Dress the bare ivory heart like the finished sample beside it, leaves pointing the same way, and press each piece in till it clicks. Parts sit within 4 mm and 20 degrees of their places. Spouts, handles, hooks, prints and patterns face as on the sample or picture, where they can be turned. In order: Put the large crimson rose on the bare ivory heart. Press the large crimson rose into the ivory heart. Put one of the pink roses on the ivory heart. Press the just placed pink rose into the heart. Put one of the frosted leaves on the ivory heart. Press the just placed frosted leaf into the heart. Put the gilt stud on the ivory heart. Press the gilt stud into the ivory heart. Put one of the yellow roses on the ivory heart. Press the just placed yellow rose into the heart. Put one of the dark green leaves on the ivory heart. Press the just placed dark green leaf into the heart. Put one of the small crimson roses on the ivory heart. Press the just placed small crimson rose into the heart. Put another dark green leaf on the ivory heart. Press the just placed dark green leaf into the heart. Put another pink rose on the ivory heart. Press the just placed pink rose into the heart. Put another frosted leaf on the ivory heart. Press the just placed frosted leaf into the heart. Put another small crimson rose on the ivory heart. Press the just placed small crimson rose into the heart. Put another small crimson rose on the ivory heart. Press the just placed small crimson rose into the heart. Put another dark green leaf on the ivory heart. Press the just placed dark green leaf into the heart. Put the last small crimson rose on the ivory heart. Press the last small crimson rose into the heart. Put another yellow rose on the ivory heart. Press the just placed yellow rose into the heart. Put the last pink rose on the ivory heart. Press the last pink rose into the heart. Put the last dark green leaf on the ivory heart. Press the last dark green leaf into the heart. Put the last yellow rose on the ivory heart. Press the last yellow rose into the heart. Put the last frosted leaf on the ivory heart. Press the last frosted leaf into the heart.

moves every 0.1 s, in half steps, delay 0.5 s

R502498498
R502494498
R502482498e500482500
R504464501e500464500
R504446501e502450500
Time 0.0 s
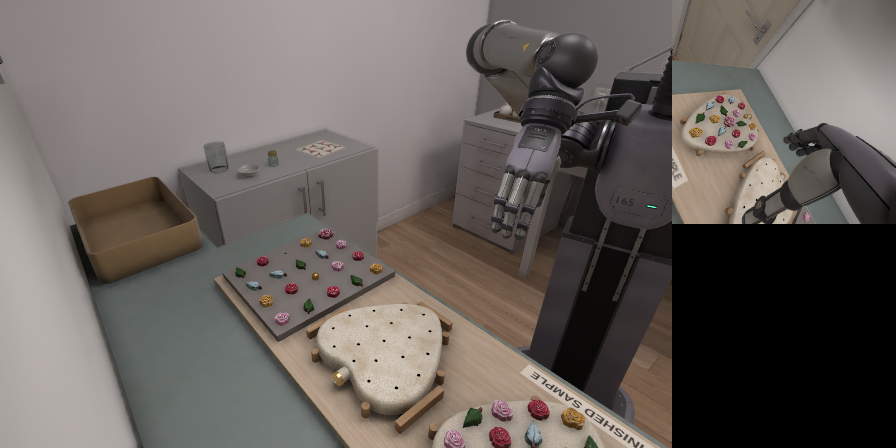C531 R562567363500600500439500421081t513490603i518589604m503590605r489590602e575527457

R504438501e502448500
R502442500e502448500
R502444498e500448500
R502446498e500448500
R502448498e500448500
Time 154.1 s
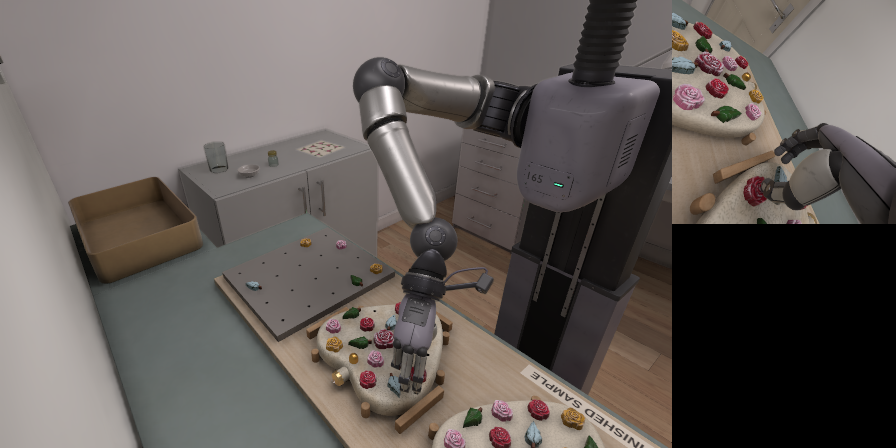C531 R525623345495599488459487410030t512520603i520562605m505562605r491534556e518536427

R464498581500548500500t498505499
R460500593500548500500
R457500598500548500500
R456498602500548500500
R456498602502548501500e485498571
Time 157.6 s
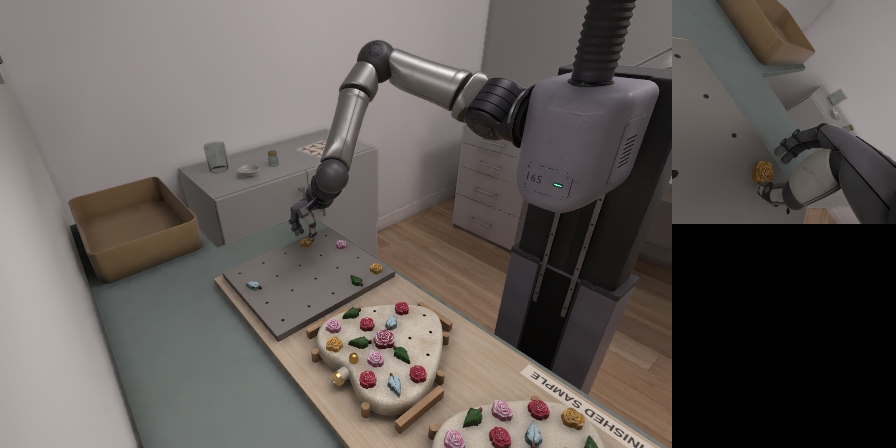C531 R476627453500600500430500572034t513516605i520562605m505562605r491534556e522535486

Rt500505500i500496500m500496500
Ri500496500m500497500
Rt500504499i499500500m500499499
Rt500509497i499498499m500497498r500500498
Rt501514495i499495498m500495497
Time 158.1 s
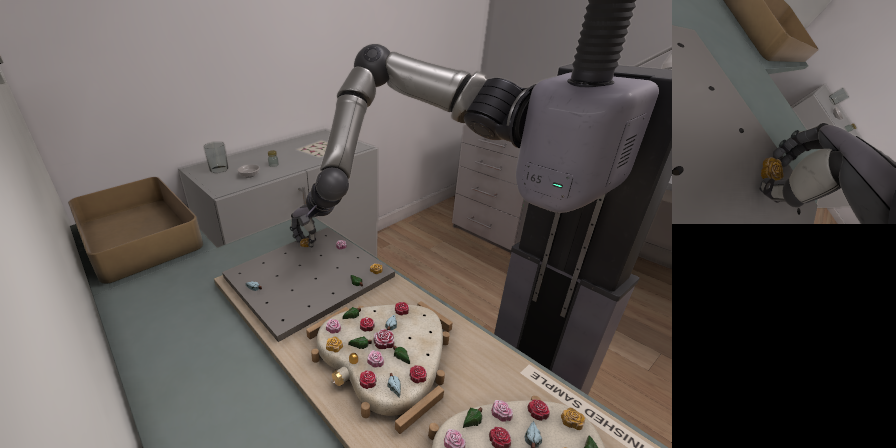C531 R475631453500600500430500572025t513520605i520558605m505557605r491534556e521536484

Rt501513496m500494498r500500497
Ri499493498
Rt501512497r500500498
Rm500494498r500500498
Rr500500498
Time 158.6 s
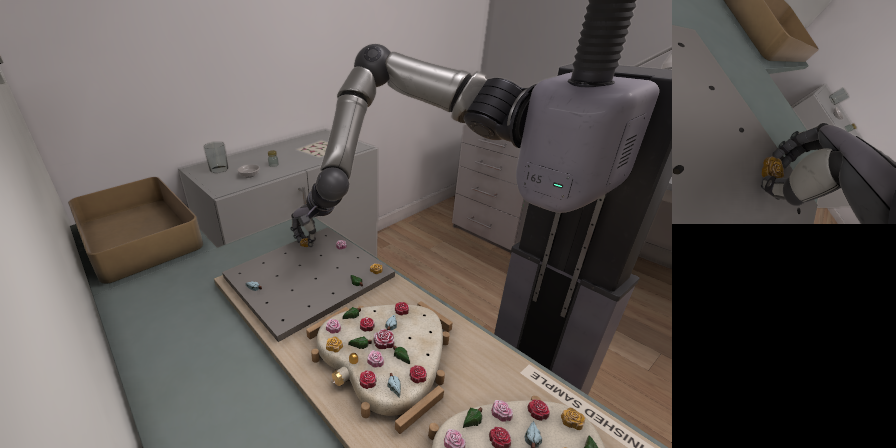C531 R476631453500600500430500572020t513523604i520557605m505555605r491534555e521536484

hold
R498498499r500500498
Rt500511497i500495499m500496499r500501498
Rt500509498i500496499m500497499r500501498
Rr500501498
Rt501511497i499495499m500496498
Rt501509498i499497500m500497499r500501499
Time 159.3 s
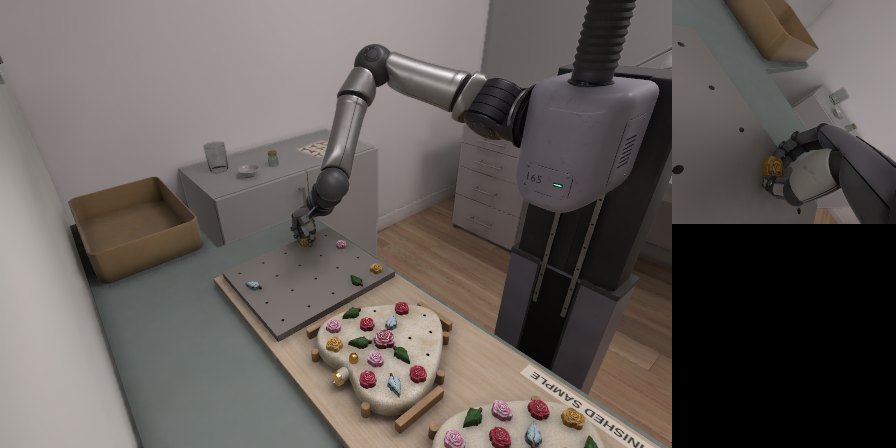C531 R476631453500600500430500572019t513524604i520556605m505554605r491534551e521536484

R501496498t502512497i499496499m500496499
R501488498t502513497i499495499m500495499r500501499
R501478498500496500500t502514496i499494498
R501468498500486500500t501512497i499495499m500495498e519494530
R504460498500474500500t501513496i499494498e527492540
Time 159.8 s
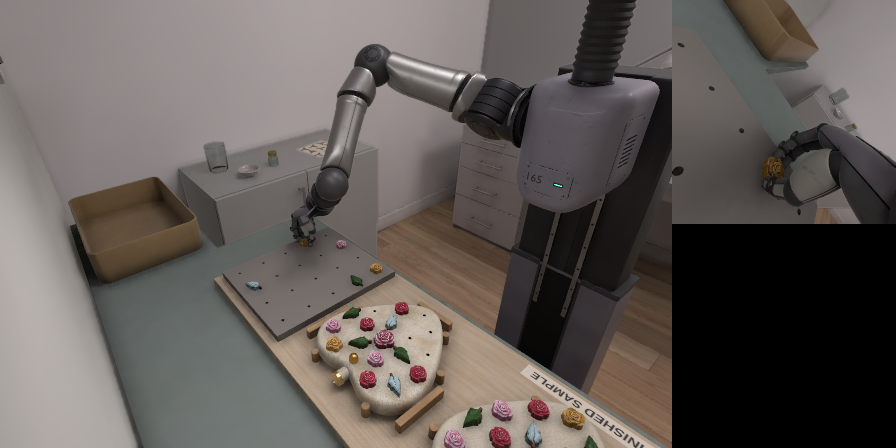C531 R475631453500600500430500572019t512523604i520555605m505554605r491535548e521536484

R509454494500464500500t501508498i500496499m500496498
R517454484500458500500
R524458472500454500500t501509498
R533468461500452500500t500508498
R537478455500452500500e516462496
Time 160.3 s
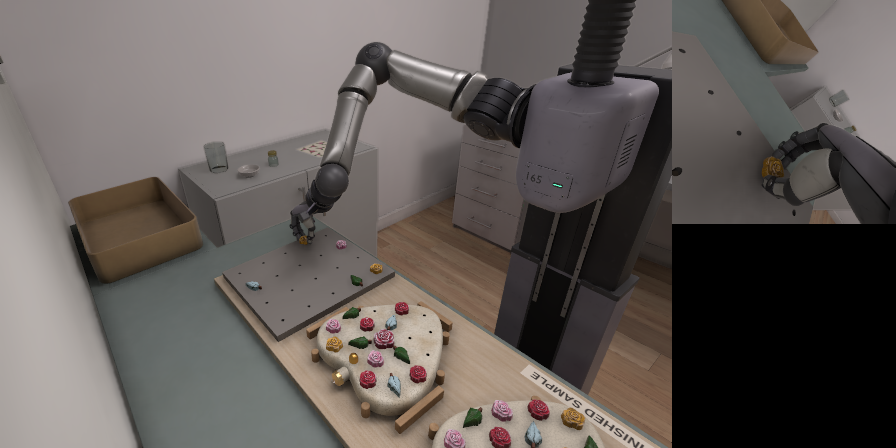C531 R475628453500600500428500569019t513524604i520556605m505554605r491536547e522535486

R541488452500452500500i499496499e510458483
R545494450500452500500e504452470
R546498448500452500500e503458469
R546500448500454500500
R545500450500454500500
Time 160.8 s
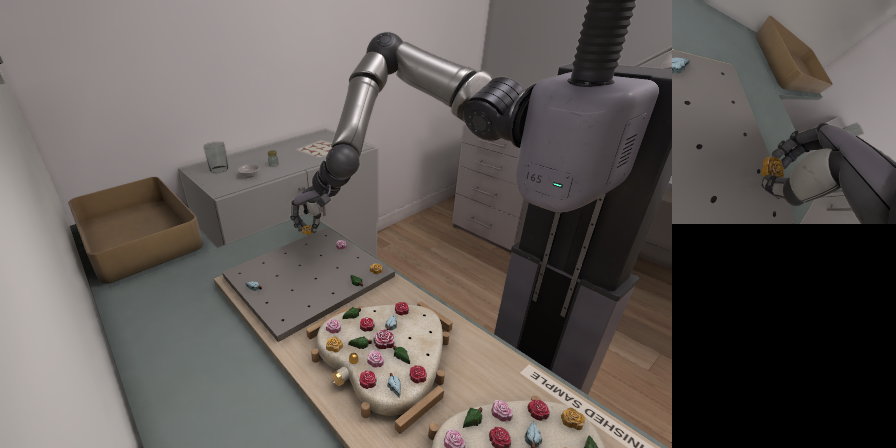C531 R479619449500600500410500544019t513523604i520556605m505554605r491536547e529531493

R545500450500452500500
R543498449500452500500
R543498449498452499500
R543498449498452499500e498502499
R543500449500452500500e495504497
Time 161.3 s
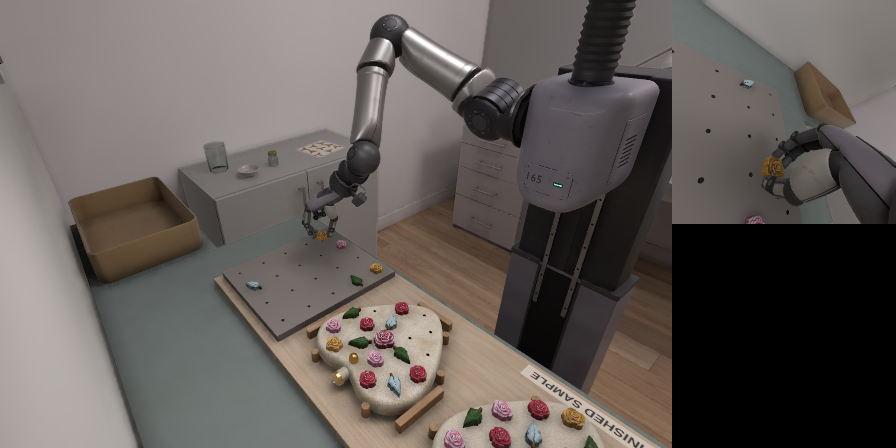C531 R488618439500600500400500509019t513523604i520556605m505554605r491536547e530522488

R545500450500452500500e494504494
R545500450500454500500e493500489
R543498449500452500500e492498486
R543498449500452500500
R543498449500452500500
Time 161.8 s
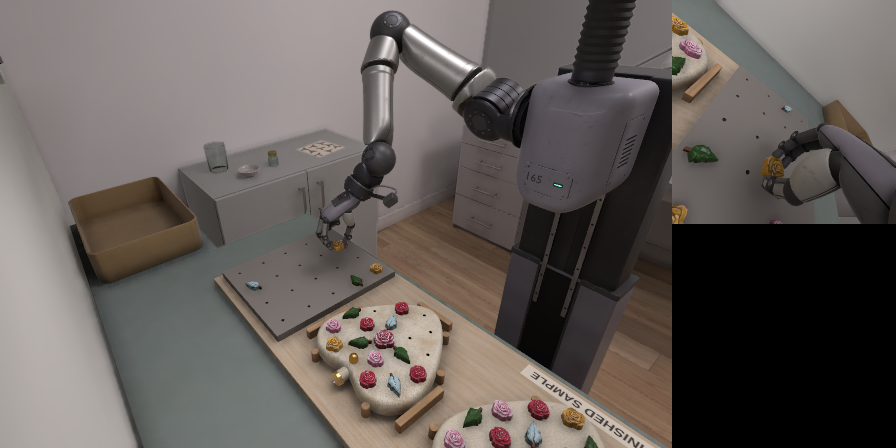C531 R497618428500600500404500473019t513523604i520556605m505554605r491536547e530521487

R545500450498454499500
R545500450498454499500
R543498449500452500500
R543498449500452500500
R544498447500452500500
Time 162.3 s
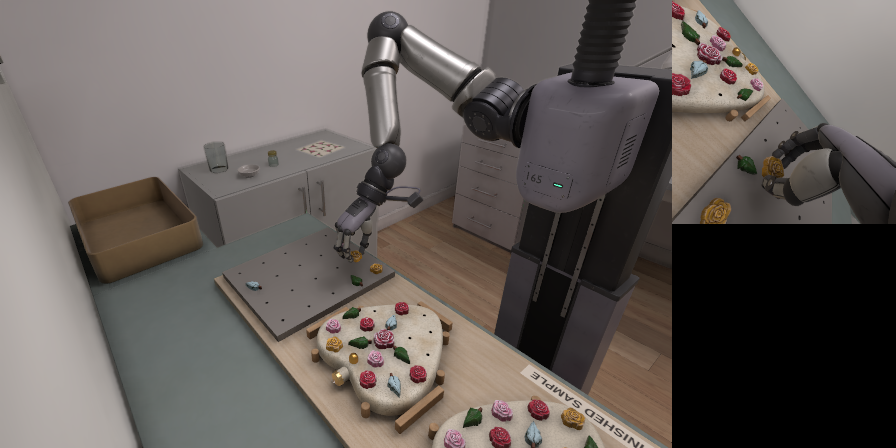C531 R506618417500600500419500441019t513523604i520556605m505554605r491536547e528521484

R546500448500452500500
R545500450500452500500
R542500451498452499500
R543498449498454499500
R545498450500454500500
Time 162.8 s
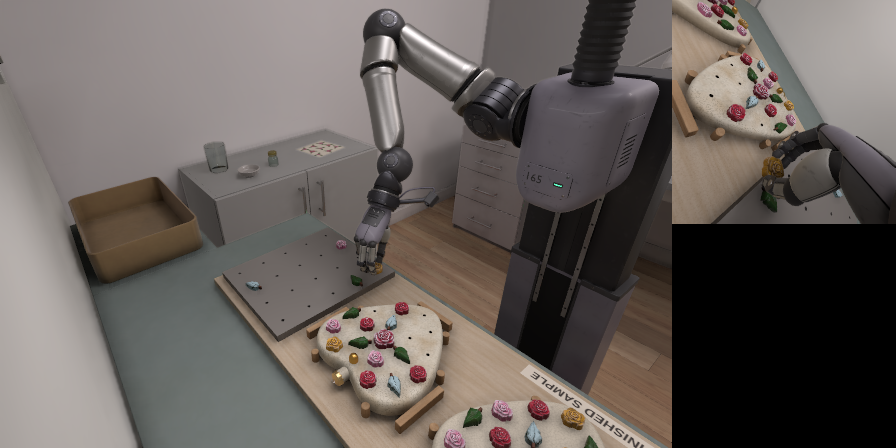C531 R515618406500600500445500416019t513523604i520556605m505554605r491536547e525519477

R545498450500452500500
R544500452500452500500
R539500456500452500500
R532502463500456500500
R524508472498462499500
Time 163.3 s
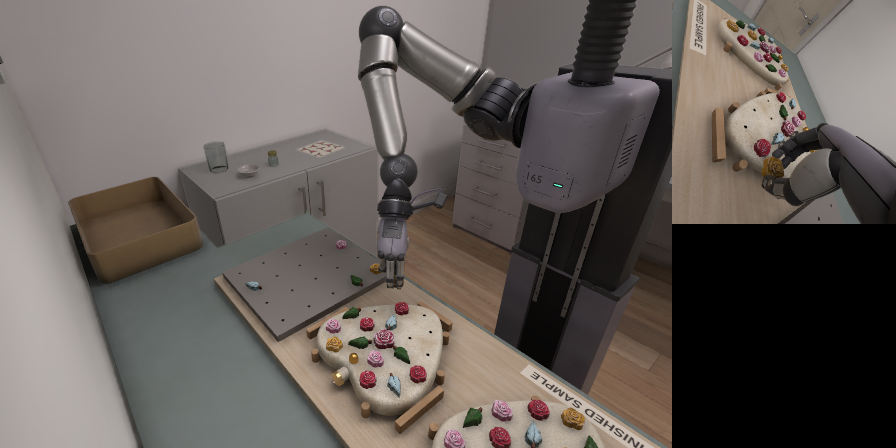C531 R525618395500600500479500402019t513523604i520556605m505554605r491536547e523518466

R515510483498474499500
hold
R504502498500494500500
hold
hold
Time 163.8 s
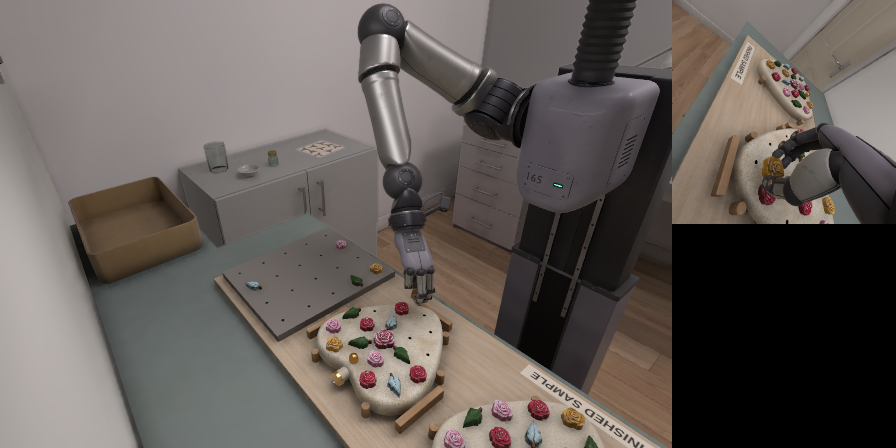C531 R533618385500600500514500401019t513523604i520556605m505554605r491536547e522516454

hold
R503510495
R504520493
R504522493t501508498i499495499m500497499
R503518495
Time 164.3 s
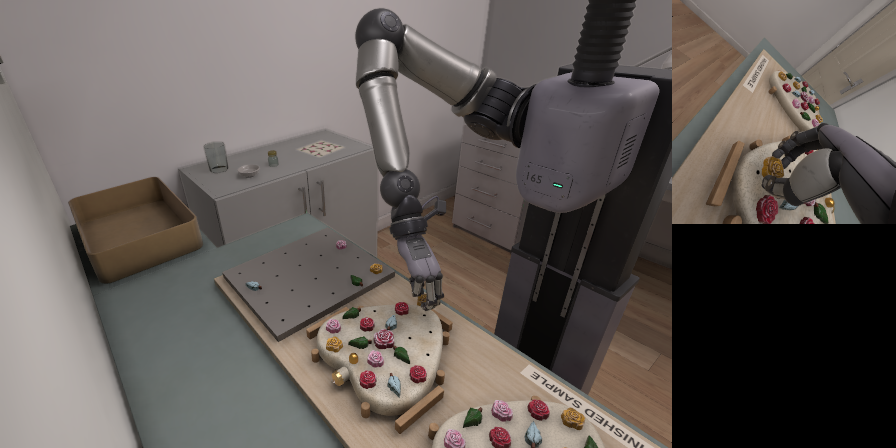C531 R535620383500600500526500404019t513523604i520556605m505554605r491536547e521518451

R503516499
R503514499
R503510499
hold
hold
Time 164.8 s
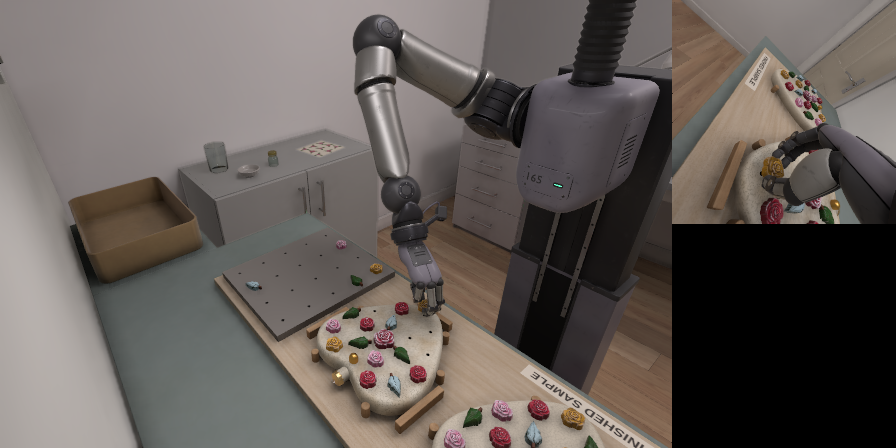C531 R535623383500600500526500404019t513523604i520556605m505554605r491536547e519521450

hold
hold
hold
R503504499t501504499i500498499m500498499
R503508499t500499500i500499500m500499500
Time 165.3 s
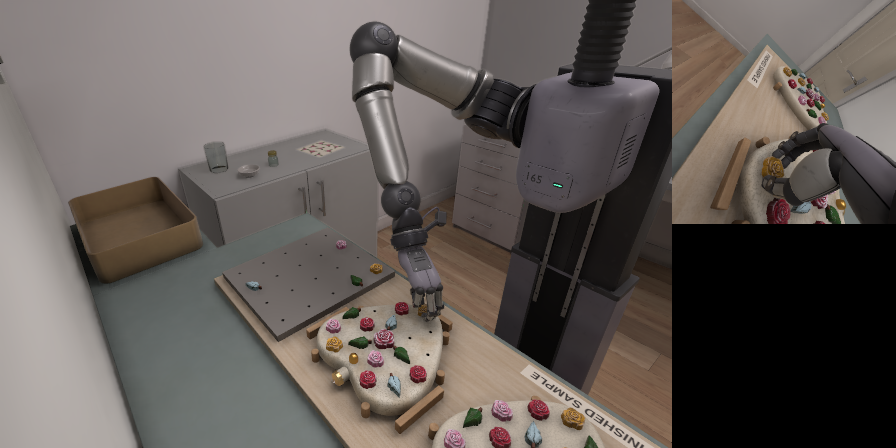C531 R535625383500600500526500403019t513523604i520556605m505554605r491536547e518523450

Rt500499500i500502500m500502500
R501500498t500498500i500503500m500503500
R501486498t500498500i500504500m500504500
R502474497t500501500i500501500m500501500
R506470490492500498500t500496500i500503500m500504500r500499502
R509476482482500496500m500504500r500499504
